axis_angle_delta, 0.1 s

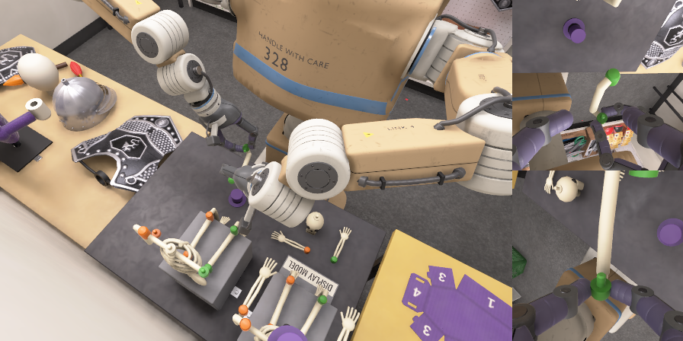R 264 -46 237, -20 44 -88, 43 -77 -48, 11, tips 0 -12 145, 0 16 146. L 360 21 293, -37 -47 -80, 34 -87 36, 41, tips 0 29 146, 0 -28 146. Base. Camera 610 195 832, -43 -27 -86, -52 85 0

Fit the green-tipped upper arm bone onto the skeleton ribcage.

right position: -0.8 0.6 1.1; rotation: 0.10 -0.30 0.95 9.0; gripper: 0.0; thumb: 0.0 1.2 -0.5; index: 0.0 -1.8 -0.7
left position: 0.0 0.0 0.0; rotation: 0.52 -0.02 0.85 0.1; gripper: 4.1; thumb: 0.0 0.0 0.0; index: 0.0 0.0 0.0
base: 0.0 0.0 0.0
